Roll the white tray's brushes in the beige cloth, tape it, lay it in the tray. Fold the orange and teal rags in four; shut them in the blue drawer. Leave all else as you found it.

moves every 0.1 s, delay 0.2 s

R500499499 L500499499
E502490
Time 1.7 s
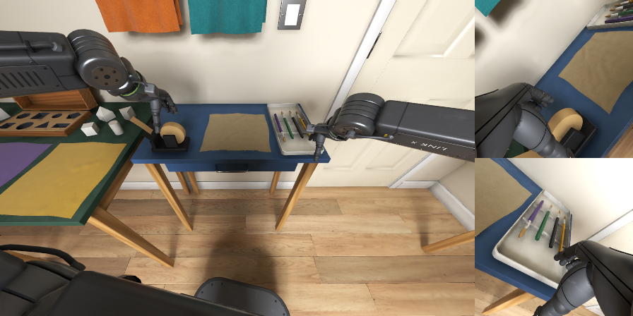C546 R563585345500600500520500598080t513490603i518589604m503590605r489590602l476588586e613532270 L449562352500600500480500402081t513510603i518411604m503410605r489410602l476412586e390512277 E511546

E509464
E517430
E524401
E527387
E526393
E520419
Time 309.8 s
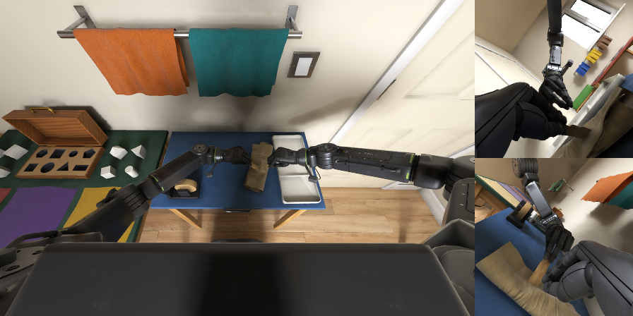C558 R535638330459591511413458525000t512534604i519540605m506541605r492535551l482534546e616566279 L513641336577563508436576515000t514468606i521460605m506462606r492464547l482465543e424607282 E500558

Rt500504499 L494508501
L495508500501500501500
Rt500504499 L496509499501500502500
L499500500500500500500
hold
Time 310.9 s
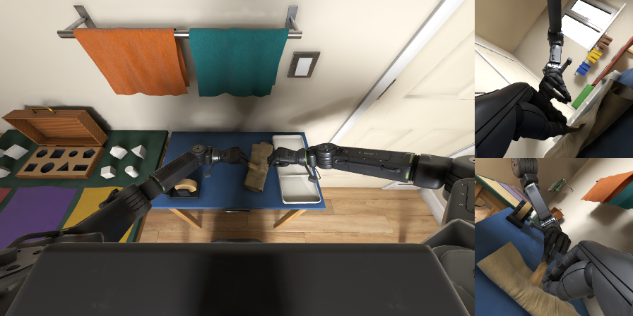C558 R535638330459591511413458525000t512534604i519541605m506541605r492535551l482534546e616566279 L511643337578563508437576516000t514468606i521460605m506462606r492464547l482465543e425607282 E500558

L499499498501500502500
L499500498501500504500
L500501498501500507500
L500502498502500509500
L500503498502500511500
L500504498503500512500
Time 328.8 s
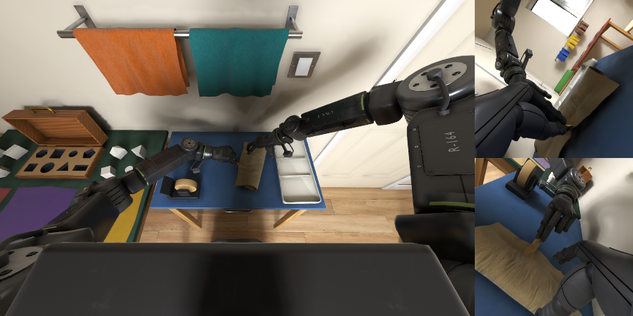C558 R525639345500600500404500528080t513489603i520588605m505590605r492534555l482533550e586541308 L499646339560579512420557519000t514468606i521460605m506462606r492464547l482465543e414600284 E500558

hold
hold
hold
hold
hold
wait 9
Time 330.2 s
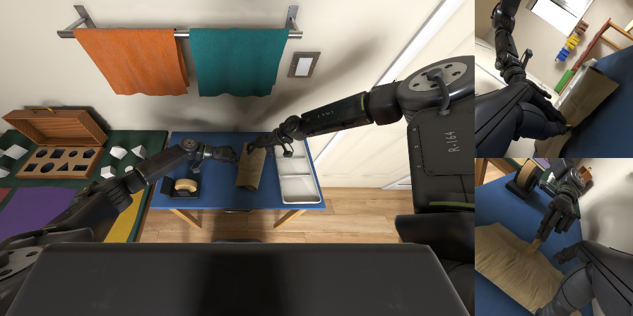C558 R525639345500600500404500528080t513489603i520588605m505590605r492534555l482533550e586541308 L499646339560579512420557519000t514468606i521460605m506462606r492464547l482465543e414600284 E500558

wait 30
R499501499t500508501i500496500m500496500
R497504499i500495500m500495500
R496508499t500506501i500496500m500495500
R495510498i501500499m500495500
R496513498 L500500499
R497514499i501503498 L501500499
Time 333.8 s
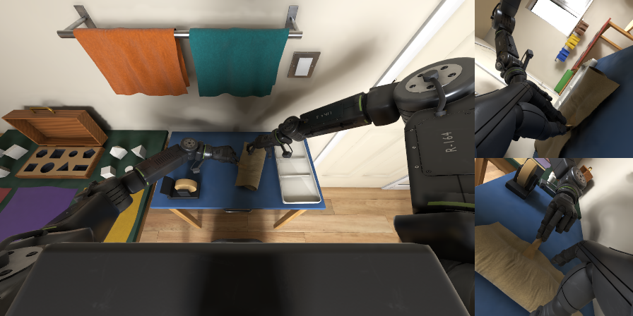C558 R524641345500600500404500527073t513497604i519580607m505585605r492534555l482533550e585543308 L499646339560579512420557519000t514468606i521460605m506462606r492464547l482465543e414600284 E500558

R499516499i500503498
R499515499i500503498 L502500499
R500516498t500505501i500506499m500498501 L502501498
R500515498t500512501i500503499m500494500r500500499l500500499
R500514499t500499500i500502498m501500500r500500501l501500500 L501501498
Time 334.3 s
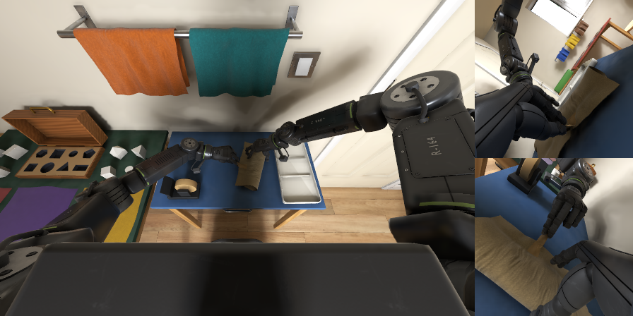C558 R523648344500600500404500527071t513497604i520579607m505582605r492534555l482533550e584549309 L499646339560579512420557519000t514468606i521460605m506462606r492464547l482465543e415600284 E500558

R500512499m500502500l500500501
R500508500t500494499i500500499r500500501l500500501 L501500499
R500505499 L501500499
R500502499
hold
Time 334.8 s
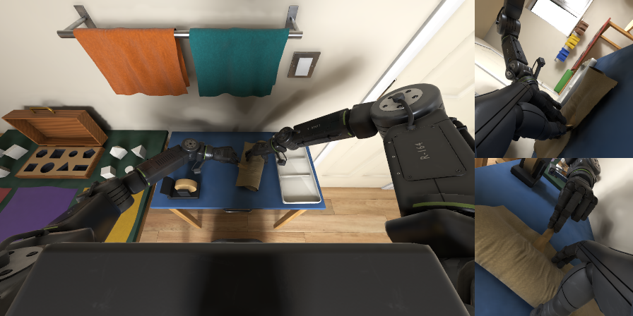C558 R523654344500600500404500527072t513497604i520582605m505582606r492534556l482533550e584554309 L500647339560579512420557519000t514468606i521460605m506462606r492464547l482465543e415601284 E500558

hold
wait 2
Rt500506500i500494500m500496500 L501499499t500486495
Lm498504497
Rt500506500m500496500 L502499498t500487496
Rt500506500i500494500m500495500 L502499498i498505498m499504498r500501500
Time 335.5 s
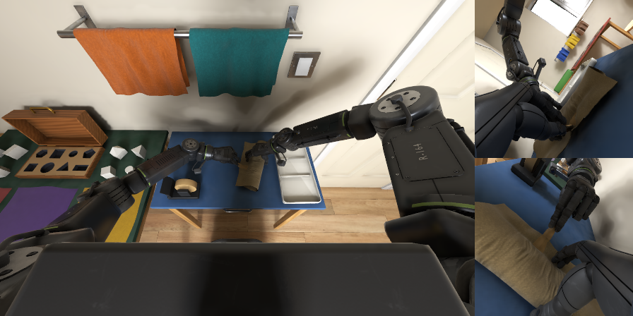C558 R523654344500600500404500528067t513500604i520579605m505580606r492534556l482533550e584554309 L500647339560579512420557519000t514468606i521460605m506462606r492464547l482465543e415601284 E500558

Rt500506500i500494500 L502499498r500501501
Rt500506500i500494500m500495500 L502499498t500488496l500501501
Rt500505500i500494500m500495500
Rt500505500i500495500m500495500 L502499498
Rt500505500i500495500m500495500
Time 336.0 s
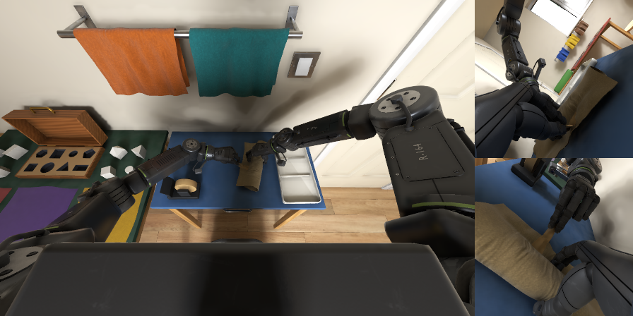C558 R523654344500600500404500527051t513508604i520571605m505572606r492534556l482533550e584554309 L501647339560579512420557519000t514468606i521460605m505462606r492465548l482465544e416601284 E500558

Ri500495500m500495500 L502499499i498504498
Rt500505500i500495500m500494499 L502499499
Ri500495500 L502499499
Rt500504500i500495500m500495500 L502499498
R500500499t500504500i500495500m500495500 L502499498
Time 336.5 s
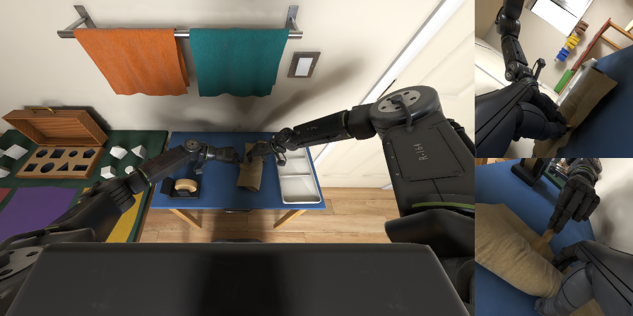C558 R523654344500600500404500528042t513512604i520567605m505567605r492534556l482533550e584554309 L502647339560579512420557519000t513468606i520460605m505462606r492465548l481466544e416601284 E500558

Rt500504500i500495500m500495500 L502499498
Rt500504500i500495500m500495500
Rt500504500i500495500m500495500 L502499499
Rt500505500i500494500m500494500 L502499499
Ri500494500m500494500 L503499499
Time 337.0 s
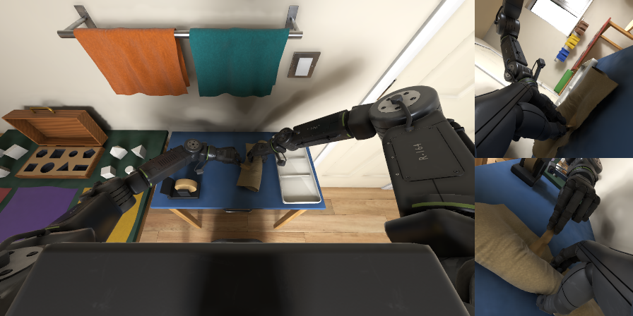C558 R523654345500600500404500528034t513515605i520562606m505562606r492534556l482533550e584554309 L503647338560579512420557519000t513468606i520460605m505462606r492465548l481466544e416601284 E500558

Rt500501499i500493499m500493499
Rt500502500i500492500m500498499 L502499498
Rt500504499i499496499m500497498 L502499498
Rt501510499i499496499m500496498r500500498l500500499 L502499498
Rt501516497i499494498m500492498l501500498 L502499498
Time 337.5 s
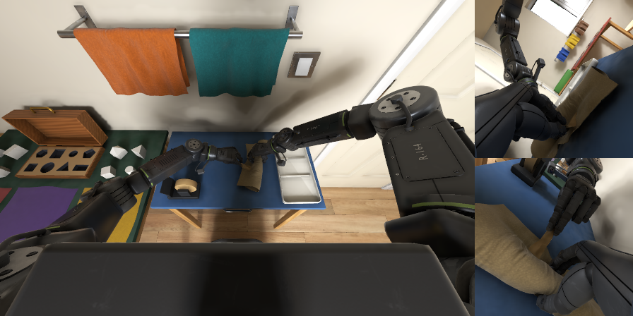C558 R523654344500600500404500528029t513515605i521556606m505557606r492534556l482533550e584554309 L503647338560579512420557519000t513468606i520460605m505462606r492465548l481466544e417601284 E500558

Rt501516497i499493498m500492498r500500497
Rt501514497i499493498l501501498
Rt501512497i499493498m499494498r500500498l501500498
Ri499493498m499494498r500500498l501500498
Rr500500498l500500498
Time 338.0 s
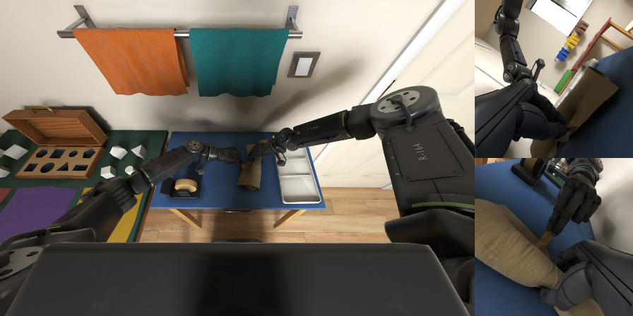C558 R523654344500600500404500527013t513526603i519552604m506551604r492534553l482533548e584554309 L504647338560579512420557519000t513468606i520460605m505462606r492465548l481466544e417601284 E500558

Rt500510497r500500498l500500498
Rm500495499r500500498l500500498
Rr500500498
Rt501510497i499493498r500501498l500501498
Rm500494498
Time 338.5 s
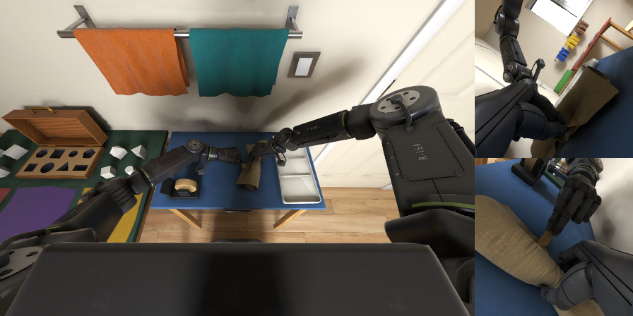C558 R523654344500600500404500527011t513527603i519551604m505550604r492534550l482533545e584554309 L504647338560579512420557519000t513468606i520460605m505462606r492465548l481466544e417601284 E500558

hold
Rr500501499l500501499
Rt500511497
hold
Rr500501499
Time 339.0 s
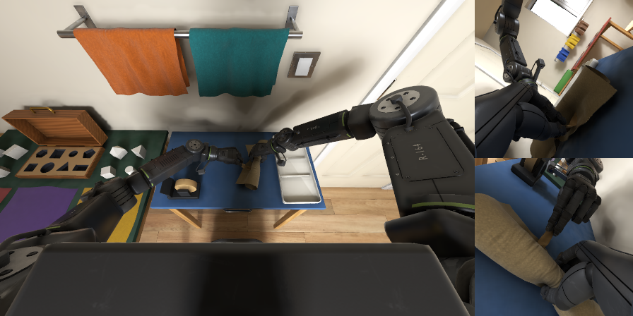C558 R523654344500600500404500527010t514527603i519550604m505549604r492535548l482534543e584554309 L504647338560579512420557519000t513468606i520460605m505462606r492465548l481466544e417601284 E500558

hold
hold
Ri500493498
hold
hold
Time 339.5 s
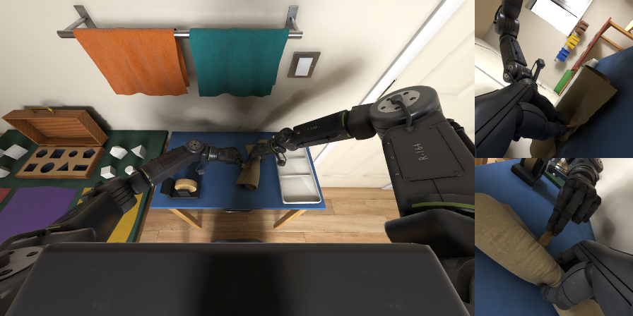C558 R523654344500600500404500527009t514527603i519550604m505549604r492536547l482535543e584554309 L504647338560579512420557519000t513468606i520460605m505462606r492465548l481466544e417601284 E500558

Rm500494498
hold
hold
hold
Ri498493498
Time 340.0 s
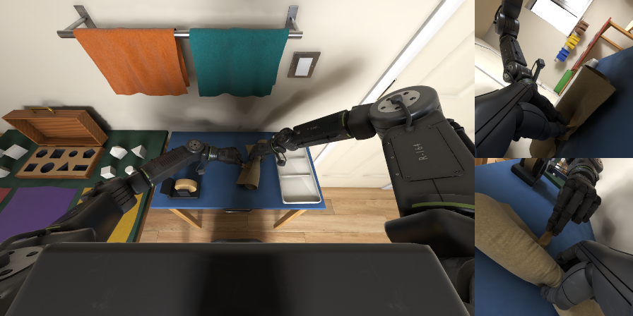C558 R523654344500600500404500528009t514527603i520549605m506549605r492536547l482535543e584554309 L504647338560579512420557519000t513468606i520460605m505462606r492465548l481466544e417601284 E500558

hold
Rt500511497
hold
hold
Rt501512497m499494497
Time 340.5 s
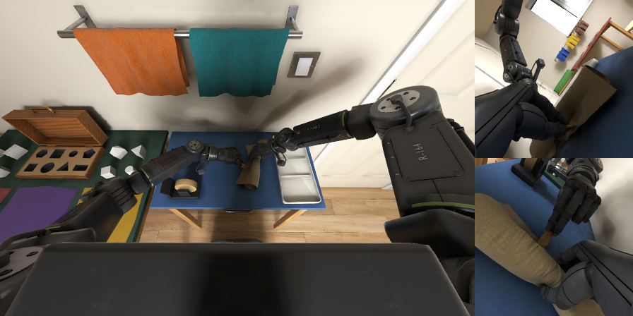C558 R523654344500600500404500527009t513527603i520549605m506549605r492536547l482535543e584554309 L504647338560579512420557519000t513468606i520460605m505462606r492465548l481466544e417601284 E500558

hold
hold
R500497499 L500497499e500496504
R500493499 L500495499
R500488499i499492498 L500491499
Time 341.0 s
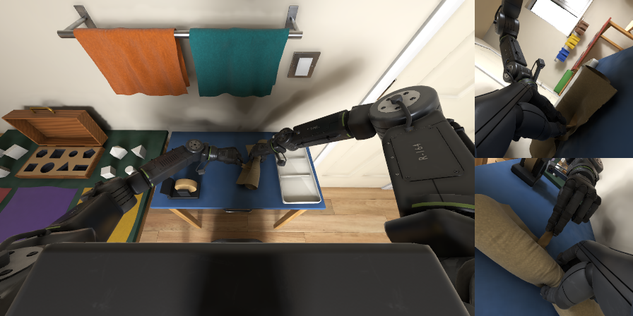C558 R523654344500600500404500527009t513527604i520549605m505548605r492536547l482535543e584554309 L504646338560579512420557519000t513468606i520460605m505462606r492465548l481466544e417601285 E500558

R500485499 L500488499
R500482499m500494498 L500486499
R500480499t500511497 L500485499
R500479499 L500485498
R500479499i499492497m499493497 L500484498
